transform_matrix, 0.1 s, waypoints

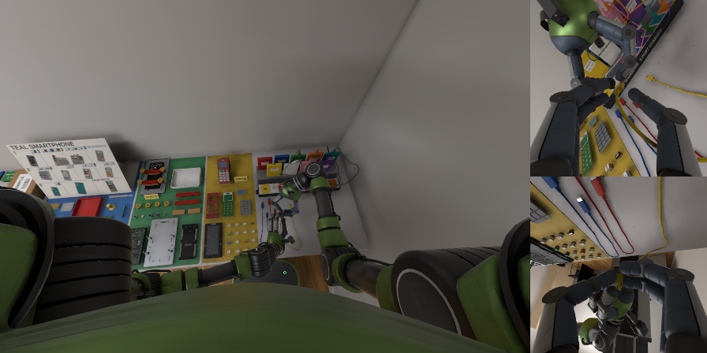R 359 -61 117, -60 24 -76, -18 -97 -15, 4, tips 0 -11 129, 12 9 129, -12 12 131. L 336 -53 122, 94 -18 -29, -34 -54 -77, 26, tips 0 22 146, 12 -21 147, -12 -21 147. Base. Head 3 62. Camera 97 3 953, 47 2 -88, 5 -100 0
right matrix: 0.775 -0.184 -0.604 0.359 -0.047 -0.971 0.235 -0.061 -0.630 -0.154 -0.761 0.117; gripper: 0.004; thumb: 0.000 -0.011 0.129; index: 0.012 0.009 0.129; middle: -0.012 0.012 0.131
left matrix: 0.023 -0.343 0.939 0.336 -0.820 -0.544 -0.179 -0.053 0.572 -0.766 -0.294 0.122; gripper: 0.026; thumb: 0.000 0.022 0.146; index: 0.012 -0.021 0.147; middle: -0.012 -0.021 0.147
base: 0.000 0.000 0.000
head: 0.049 1.080

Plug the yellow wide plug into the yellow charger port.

right gripper: 0.000; thumb: 0.000 -0.008 0.128; index: 0.012 0.010 0.129; middle: -0.012 0.009 0.130
left matrix: 0.025 -0.350 0.936 0.336 -0.822 -0.541 -0.180 -0.053 0.570 -0.765 -0.301 0.122; gripper: 0.015; thumb: 0.000 0.016 0.146; index: 0.012 -0.016 0.147; middle: -0.012 -0.016 0.147
head: 0.048 1.079
